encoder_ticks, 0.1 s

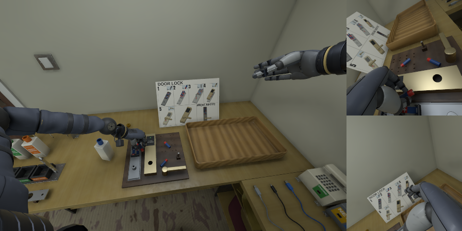R joints 72 43 -34 106 -109 79 -88, 582 -125 1298, 13 84 -53, 95 -26 -19, 96, tips 15 -12 123, 21 106 124, 4 106 125, -13 107 122, -28 104 102. L joints 96 64 -133 99 117 -18 -32, 490 295 869, -7 -8 -99, -74 68 0, 1, tips 15 -36 124, 16 -59 125, 7 -45 63, -10 -42 56, -22 -42 50. Torso joints 752. Camera 131 22 1471, 72 19 -67, 26 -97 0
2863,2533,1659,3258,812,2942,1045,96,15,-12,123,21,106,124,4,106,125,-13,107,122,-28,104,102,3135,2778,531,3176,3374,1845,1689,1,15,-36,124,16,-59,125,7,-45,63,-10,-42,56,-22,-42,50,752

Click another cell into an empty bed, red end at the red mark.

2867,2532,1659,3256,813,2945,1045,96,15,-12,123,21,106,124,4,106,125,-13,107,122,-28,104,102,3089,2803,603,3156,3426,1779,1573,0,16,-49,120,17,-47,122,7,-45,63,-10,-42,56,-22,-42,50,751
